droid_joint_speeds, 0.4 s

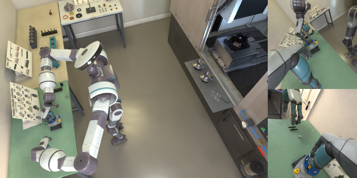R joints 88 35 -99 123 42 -65 69, 535 58 182, -1 0 -100, 86 51 -1, 8, tips 21 38 153, 24 78 155, 9 55 79. L joints 110 70 -121 106 126 -51 -70, 543 329 192, 1 0 -100, -7 100 0, 108, tips 22 6 153, 30 -122 155, 6 -122 155. Torso joints 568. Base. Camera -76 993 1805, -11 -52 -84, -96 28 -5

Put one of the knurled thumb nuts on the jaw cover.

[-0.03, -0.01, -0.01, -0.02, -0.03, 0.01, 0.00, 1.00, 0.000, 0.000, 0.000, 0.000, 0.000, 0.000, 0.000, 0.000, 0.000, -0.01, 0.00, 0.00, -0.01, 0.01, 0.00, -0.01, 0.10, 0.000, 0.000, 0.000, 0.000, 0.000, 0.000, 0.000, 0.000, 0.000, 0.000, 0.000, 0.000, 0.000]
